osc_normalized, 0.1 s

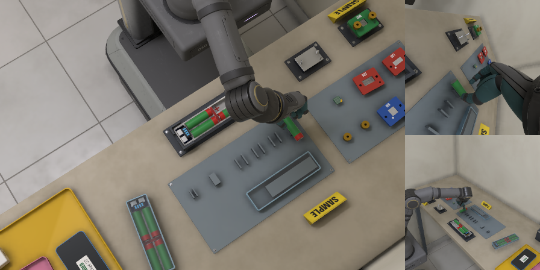R 505 -35 53, 30 0 -96, 0 100 0, 16, tips 13 19 105, 13 59 105, 5 37 62. Base. Camera 704 -403 1230, -23 16 -96, 56 83 0

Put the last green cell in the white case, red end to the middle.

[0.015, 0.002, -0.041, 0.000, 0.000, 0.000, 0.60, 0.000, 0.000, 0.000, 0.000, 0.000, 0.000, 0.000, 0.000, 0.000, 0.000, 0.000, 0.000]
